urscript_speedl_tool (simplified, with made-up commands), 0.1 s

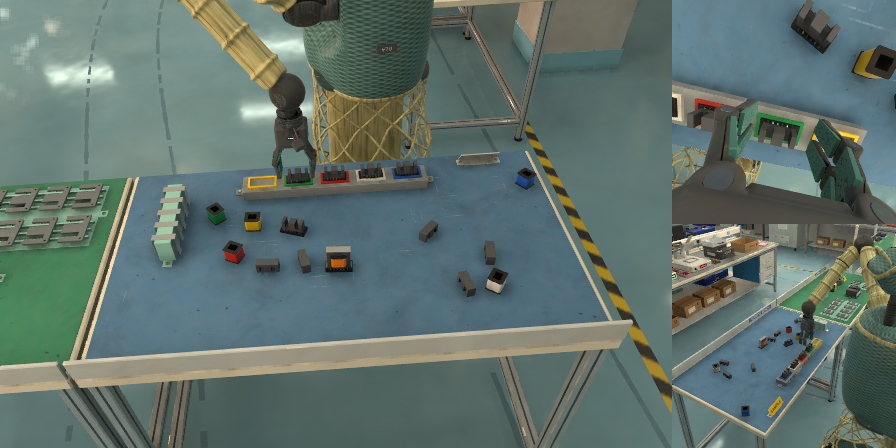R -142 932 1167, 0 100 -1, -100 0 -1, 74. Base. Camera 1027, -3 70 71, 100 4 0

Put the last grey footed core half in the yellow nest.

speedl(in_tool([0.228, -0.010, -0.002, 0.02, -0.01, 0.55]), a=5)
rq_move(88)
set_base([0.000, 0.000, 0.00])
